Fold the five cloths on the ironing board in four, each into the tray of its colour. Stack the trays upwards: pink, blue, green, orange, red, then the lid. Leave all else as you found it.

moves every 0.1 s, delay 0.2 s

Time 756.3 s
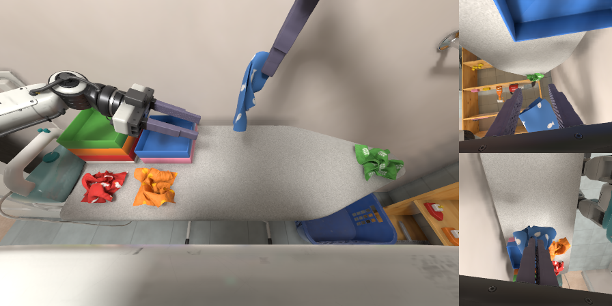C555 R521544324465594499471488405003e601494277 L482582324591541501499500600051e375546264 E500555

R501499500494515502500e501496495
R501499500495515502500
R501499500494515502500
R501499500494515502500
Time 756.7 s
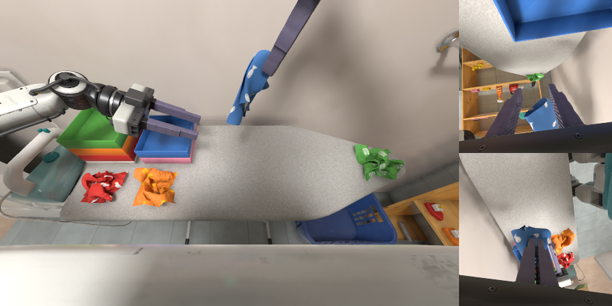C555 R521543324463593499454480413003e602492275 L482582324591541501499500600051e375546264 E500555

R501499500494516502500
R501499500493516502500
R500499500493516502500
R500499500492516503500
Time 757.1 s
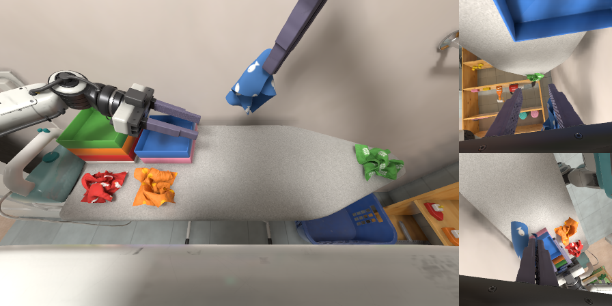C555 R522543324459591499433469432003e603492274 L482582324591541501499500600051e375546264 E500555

R501499499492516503500
R502499500492516503500e503497495
R501499500491516503500
R501499500491516503500
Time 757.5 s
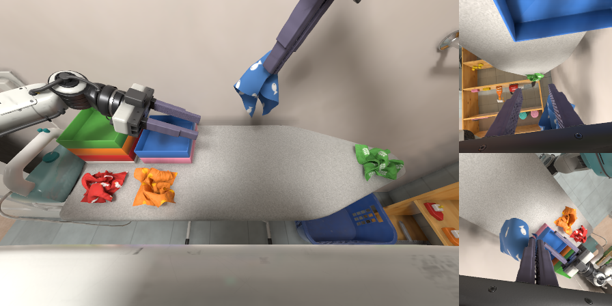C555 R522543324455589498421459454003e605491272 L482582324591541501499500600051e375546264 E500555

R501499500491516503500 L500500500
R501499500492516503500
R501499500492517503500
R501499500491517503500
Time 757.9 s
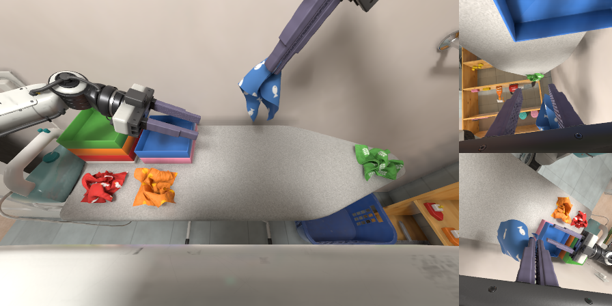C555 R523542324450587499415451481003e606491270 L482582324591541501499500600051e375546264 E500555

R501499500490516504500
R501499500490514504500e503498495
R501499500494509502500
hold
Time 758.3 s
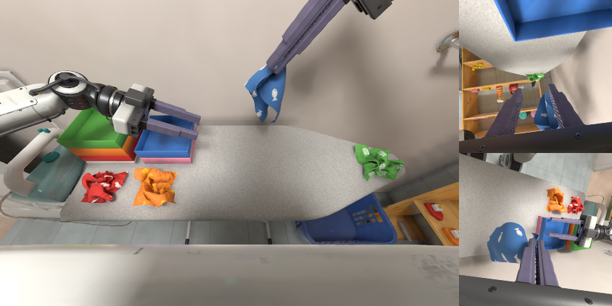C555 R523542324446584498416446506003e608491268 L482582324591542501499500600051e375546264 E500555

hold
hold
hold
R500500501495506502500
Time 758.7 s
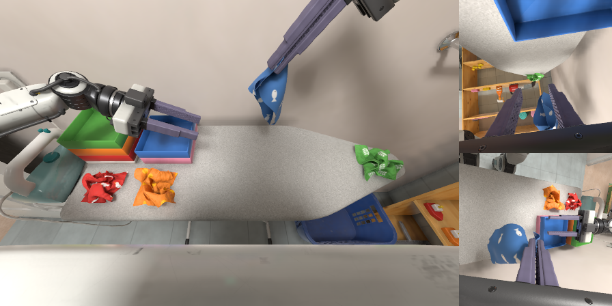C555 R523542324445584498417446509003e608491267 L482582324591542501499500600051e375546264 E500555

R501499501490513504500
R502499501489515505500e509509500
R501499500489515505500
R501499501489515505500
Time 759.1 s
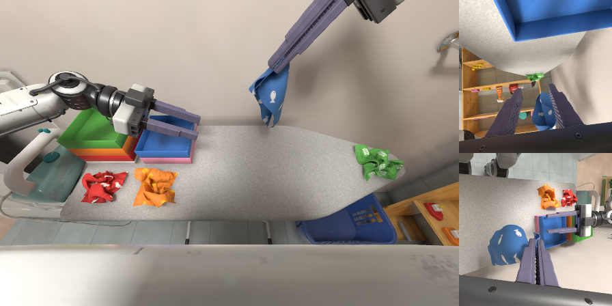C555 R523542324441581498422444528003e610492267 L482582324591541501499500600051e375546264 E500555

R501498502489514505500
R501499501489514504500e506506499
R501499501489514504500e509510500
R501499502489514505500
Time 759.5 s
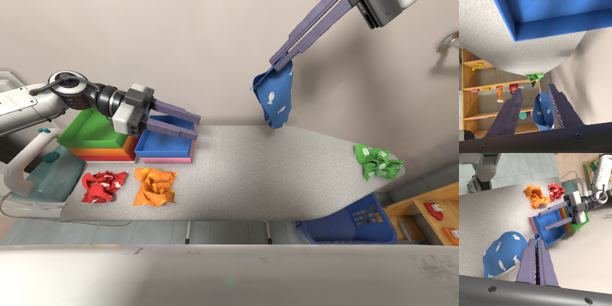C555 R524541325435576498435446553003e613495266 L482582324591541501499500600051e375546264 E500555

R501499502489514505500
R501499501488512504500
R501499500487511504500e505507501
R501499501487511505500
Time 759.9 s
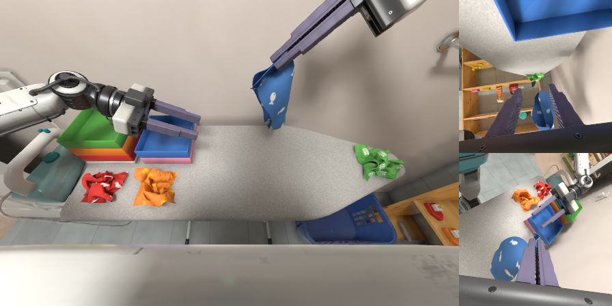C555 R524541325429571498453455576003e616497266 L482582324591541501499500600051e375546264 E500555

R501499501488510505500e506510501
R501499500488510505500
R501499501488510505500
R501499501488509504500
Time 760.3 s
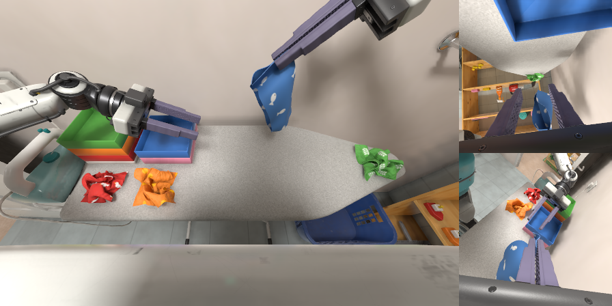C555 R525540326424565497470468590003e619501266 L482582324591541501499500600051e375546264 E500555

R501500501488509504500
R500499501489509504500
R500499501489509504500e507509499
R501499500490509504500
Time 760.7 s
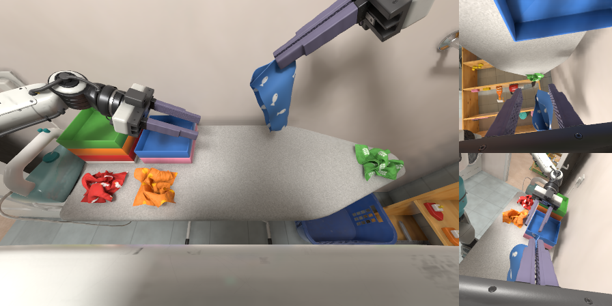C555 R525540326420559497484483597003e620502265 L482582324591541501499500600051e375546264 E500555

R501500501490508504500
R501499501490508504500
R501500501491507503500
R500500500495504502500
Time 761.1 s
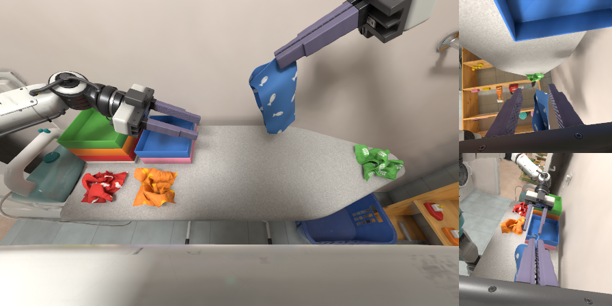C555 R525540326416555499496496600003e623506264 L482582324591541501499500600051e375546264 E500555

hold
R500500500
hold
hold
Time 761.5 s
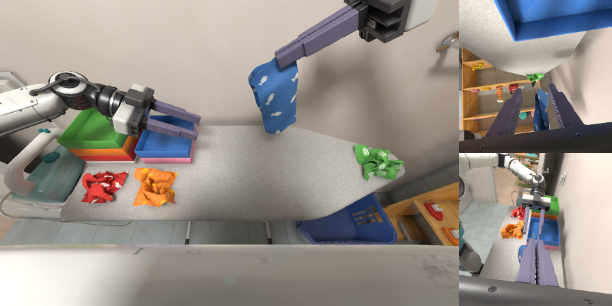C555 R525540326415553499499500600003e623506264 L482582324591541501499500600051e375546264 E500555

hold
hold
hold
hold
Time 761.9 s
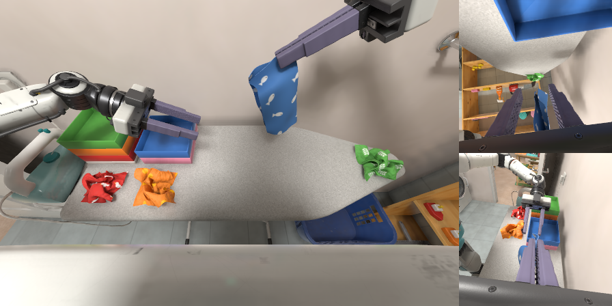C555 R525540326415553499499500600003e623506264 L482582324591541501499500600051e375546264 E500555

hold
hold
hold
hold
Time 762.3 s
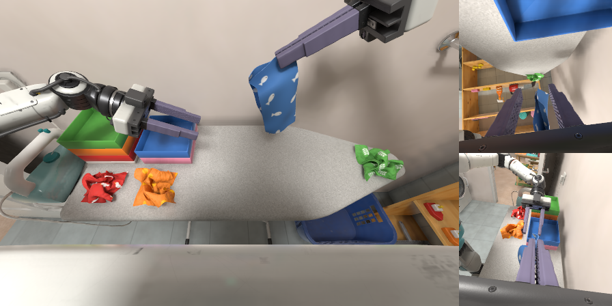C555 R525540326415553499499500600003e623506264 L482582324591541501499500600051e375546264 E500555

hold
hold
hold
hold
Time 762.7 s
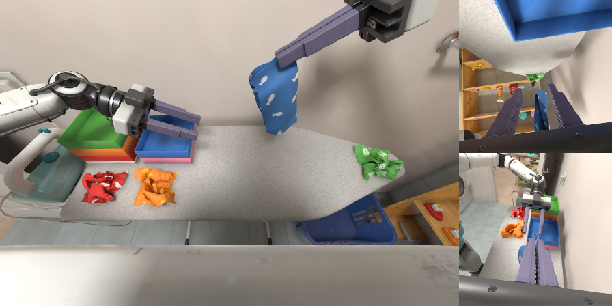C555 R525540326415553499499500600003e623506264 L482582324591542501499500600051e375546264 E500555

hold
hold
hold
hold
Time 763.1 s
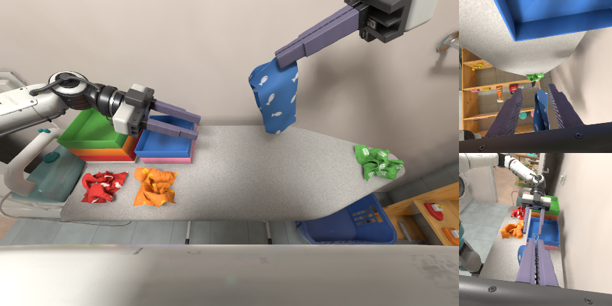C555 R525540326415553499499500600003e623506264 L482582324591541501499500600051e375546264 E500555

hold
hold
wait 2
L501485500500500503500
L503469500500500507503
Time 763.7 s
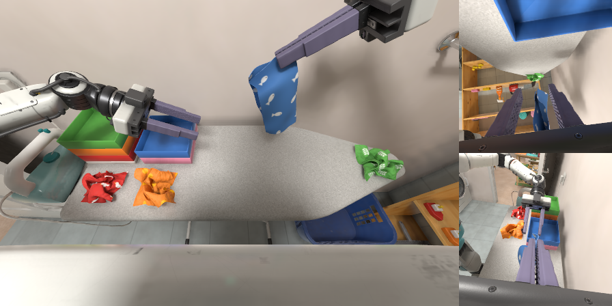C555 R525540326415553499499500600003e623506264 L482582324591542501499500600051e375546264 E500555

L506461500500500509500
L508459501500501509506
L510458502500501510500
L512457502500500511500
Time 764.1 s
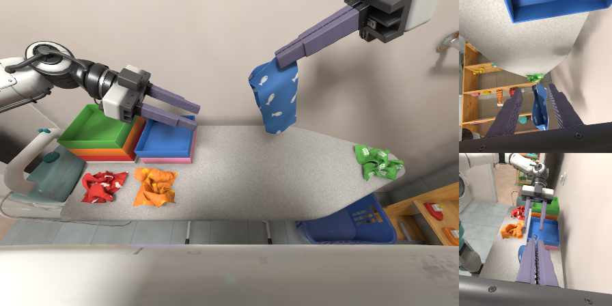C555 R525540326415553499499500600003e623506264 L484567324585552500500500600057e377537267 E500555

L517455501500500513500e522462521
L522455501500500514503e531455524
L526459502500500515500e538454524
L529465502500500515500
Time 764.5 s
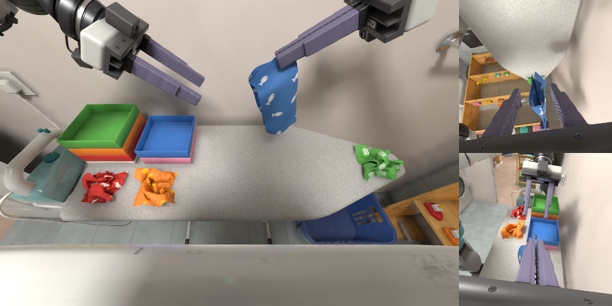C555 R525540326415553499499500600003e623506264 L490549325576565500500500600060e387521277 E500555

L531473502500500514500
L532480502500500512500
L534487503500499511500
L532492502501499510500
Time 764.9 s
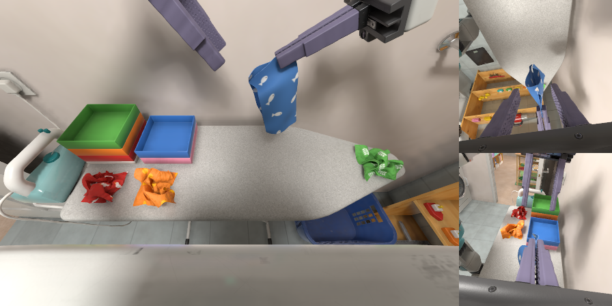C555 R525540326415553499499500600003e623506264 L504535326558582499500501600060e407504285 E500555

L520496501501500506500
L507499500
hold
hold
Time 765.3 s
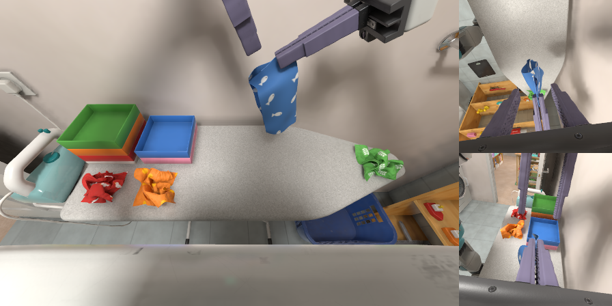C555 R525540326415553499499500600003e623506264 L513532326549587500500500600060e420498288 E500555

hold
hold
hold
hold
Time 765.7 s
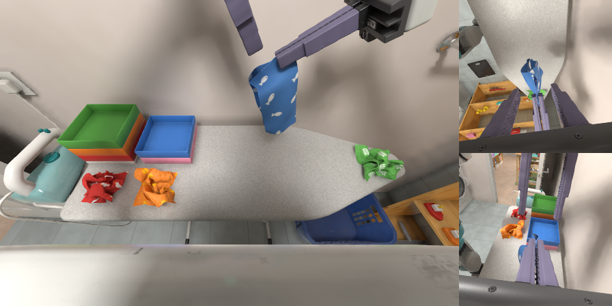C555 R525540326415553499499500600003e623506264 L513532326549587500500500600060e420498288 E500555

hold
hold
hold
hold
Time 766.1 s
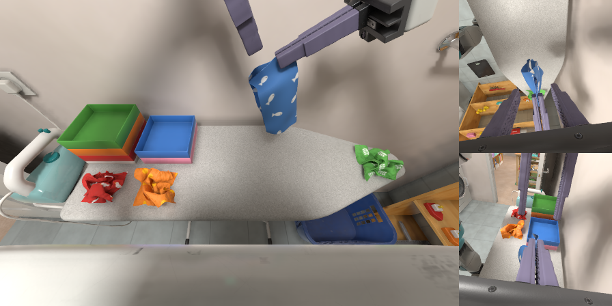C555 R525540326415553499499500600003e623506264 L513532326549587500500500600060e420499288 E500555

hold
hold
hold
hold
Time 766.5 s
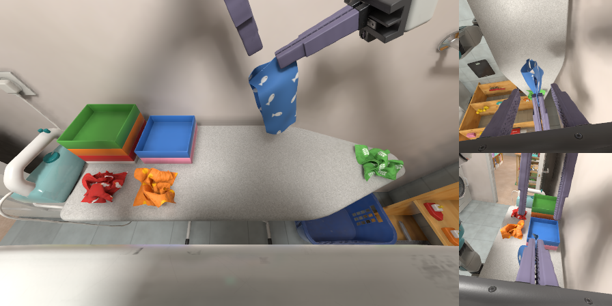C555 R525540326415553499499500600003e623506264 L513532326549587500500500600060e420499288 E500555

L502504501500500496497
L505509500500500493493
L507512500500500491500
L508513500500500491496
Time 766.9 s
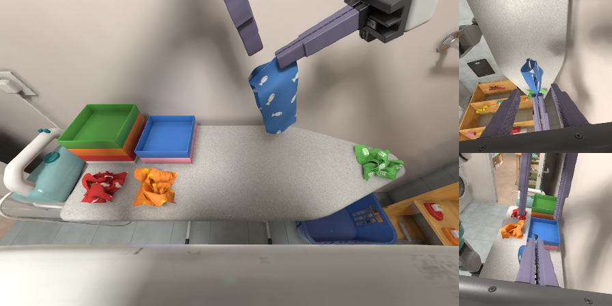C555 R525540326415553499499500600003e623506264 L514534326554584500500500600053e417501289 E500555

L509514500500500493500
L510513500500500495495e496508502
L510513500500500497500e500505502
L509513500500500499497e503504503
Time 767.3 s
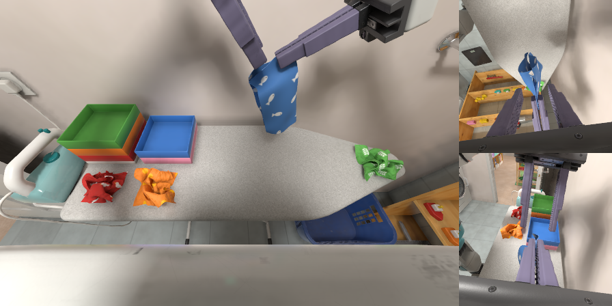C555 R525540326415553499499500600003e623506264 L518540326562578501500500600044e413506290 E500555

L509512500e505503504
L509509500e505502503
R500500500 L506505499
hold
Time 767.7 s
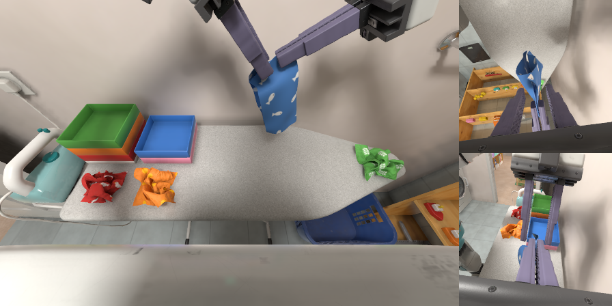C555 R525539326415553499499500600003e623506264 L522545326563577500500500600041e415507291 E500555

hold
hold
L499500501500500500460
hold
L500500500
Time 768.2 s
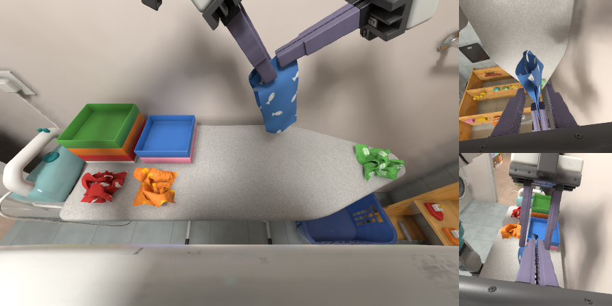C555 R525539326415553499499500600003e623506264 L523545326563577501500500600041e415507291 E500555

hold
hold
hold
hold
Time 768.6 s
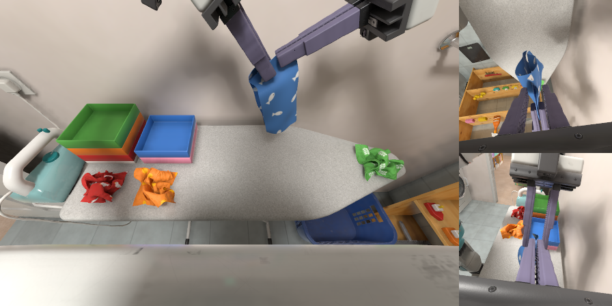C555 R525539326415553499499500600003e623506264 L523545326563577501500500600003e415507291 E500555

hold
hold
hold
hold
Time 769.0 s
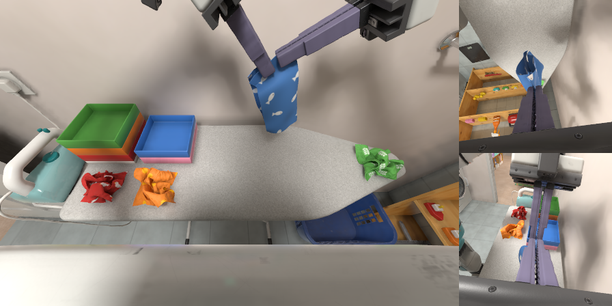C555 R525539326415553499499500600003e623506264 L523545326563577501499500600003e415507291 E500555

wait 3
R503498500500500500524
R507495500500500500529
R511493501
R514491501500500500533
R517489501
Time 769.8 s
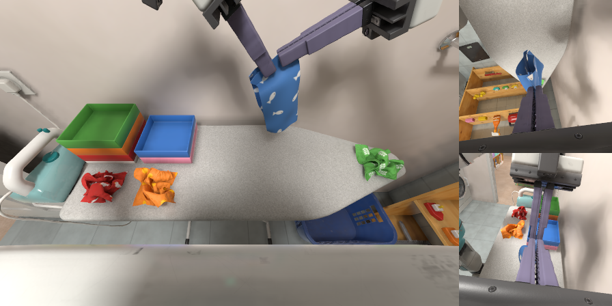C555 R527538326415553499499501600003e624506263 L524544326564577501500499600003e415507291 E500555

R515490500500500500518
R514491500
R512493500
R507496500
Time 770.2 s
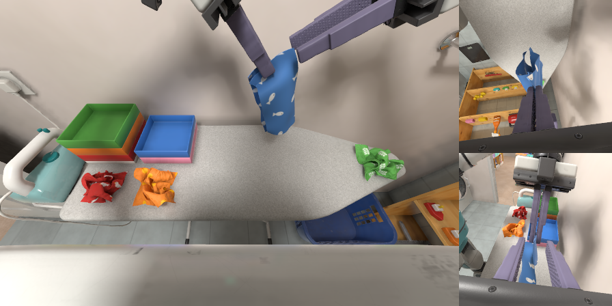C555 R534534327415553499499500600040e625507261 L522545326563577500500500600003e415507291 E500555

hold
hold
R500500500
hold
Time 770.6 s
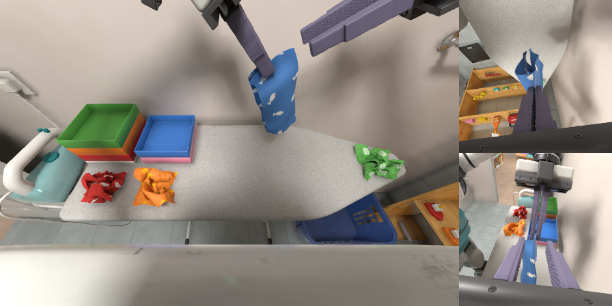C555 R536533327415553499499500600040e626507260 L523545326563577501500500600003e415507291 E500555

hold
R503502500504497499500 L500501500501502501500
R507503500509494498500 L499502500502504503500
R510504500510493498500 L499503500503505504500
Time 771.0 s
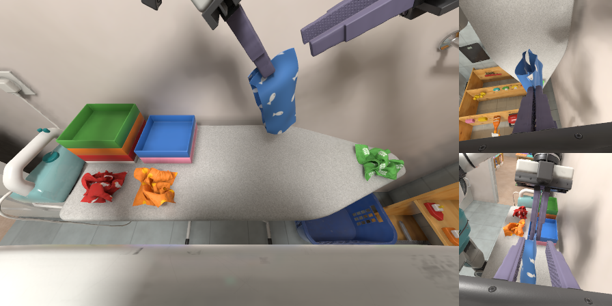C555 R536533327415553499497498600040e626507260 L523545326563578500501499600003e415507291 E500555

R510504500510493499503 L500503499504506504500
R509504500511493499500 L500503499504506504500
R510505500512492498500 L500503500503506504500
R510506500512492498500 L499503500504506504500
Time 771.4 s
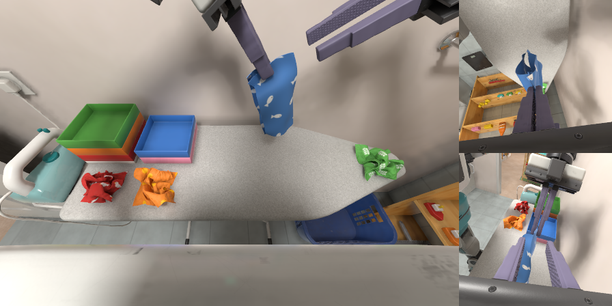C555 R540534326417555499488484598040e627509260 L522547326559581499508495600003e418507292 E500555

R510506500512491498500 L499504499504506504500
R509506500512491498500 L499503499504506504500
R510507500513491498500 L500503500504506505500
R510507500513491498500 L500504500504507505500
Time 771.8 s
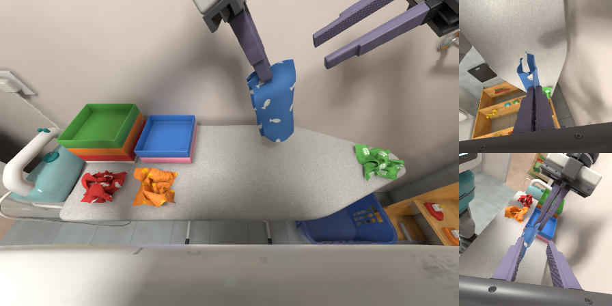C555 R544537327418558498475467591043e628512259 L522548326553585499518490598003e421506293 E500555

R510508500513491498500 L500505500504507505500
R509508500514491497503 L499504500505507504500
R509508500514490497500 L499504499505507505500
R509508499514489498500 L500504499504508505500
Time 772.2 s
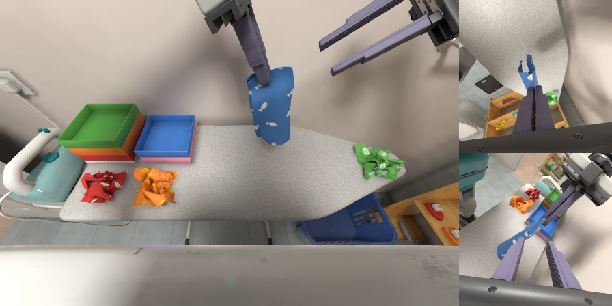C555 R549540327420561499462451578043e630514258 L522550326547588499528486595003e424505293 E500555

R509510500513489498504 L500505500503508504500
R509510500513489498500 L500505500503508504500
R509510499513488498500 L499505499503509504500
R509512498514488498500 L500505498504509505500
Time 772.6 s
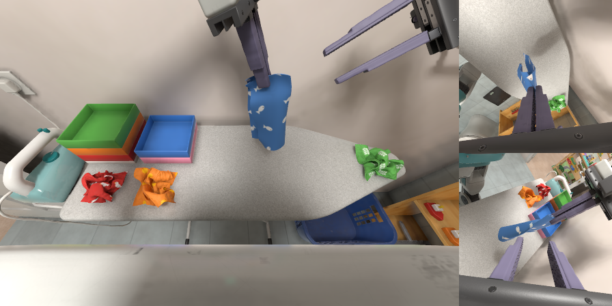C555 R553545326423564499447436556047e631517258 L522552326540592499542482589003e428505294 E500555

R509512499514488498500 L501505499504509505500
R508513499514488498500 L500505500503509505500
R508513499514488498503 L500506500503509504500
R508514499514488498500e503503496 L500506500503509504500
